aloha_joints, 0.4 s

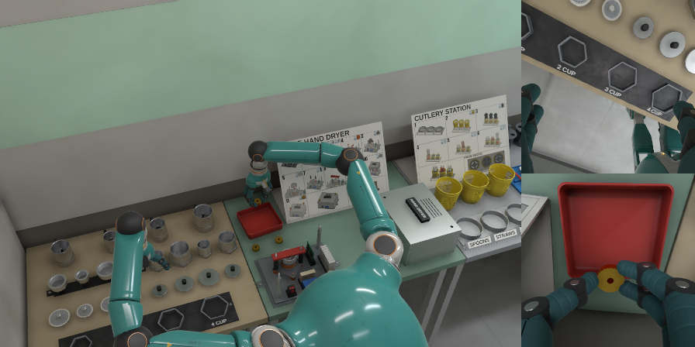R joints 123 62 -88 78 105 -87 -33, 602 -210 951, 3 0 -100, 25 97 1, 18, tips 0 -18 145, 12 17 147, -12 18 146. L joints 125 86 -70 94 -70 110 -50, 485 328 1085, 0 0 -100, 0 -100 0, 126, tips 0 75 145, 12 -74 147, -12 -74 147. Torso joints 395. Base. Camera -430 704 2346, 55 -49 -68, -67 -74 -1
[2.173, 1.506, -1.223, 1.643, -1.217, 1.913, -0.867, 1.00, 0.000, 0.075, 0.145, 0.012, -0.074, 0.147, -0.012, -0.074, 0.147, 2.145, 1.076, -1.543, 1.366, 1.834, -1.519, -0.577, 0.14, 0.000, -0.018, 0.145, 0.012, 0.017, 0.147, -0.012, 0.018, 0.146, 0.395, 0.000, 0.000, 0.000]

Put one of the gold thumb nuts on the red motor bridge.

[2.175, 1.507, -1.222, 1.643, -1.217, 1.915, -0.867, 1.00, 0.000, 0.075, 0.145, 0.012, -0.074, 0.147, -0.012, -0.074, 0.147, 2.161, 1.139, -1.471, 1.598, 1.852, -1.550, -1.139, 0.02, 0.000, -0.005, 0.140, 0.012, 0.006, 0.143, -0.012, 0.009, 0.143, 0.395, 0.000, 0.000, 0.000]
